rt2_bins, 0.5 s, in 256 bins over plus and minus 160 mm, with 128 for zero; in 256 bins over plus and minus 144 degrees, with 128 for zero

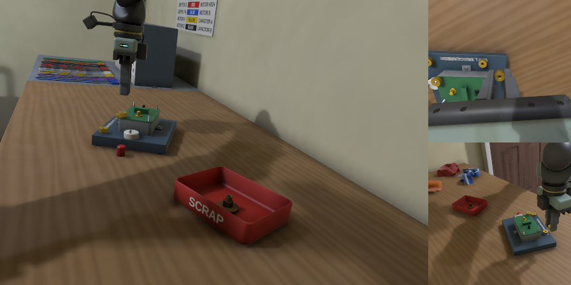R 594 435 89, 0 0 -100, 29 96 0, 16. Camera 449 -385 256, 42 85 -32, 91 -40 14

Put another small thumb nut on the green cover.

0 146 114 134 128 128 182 255
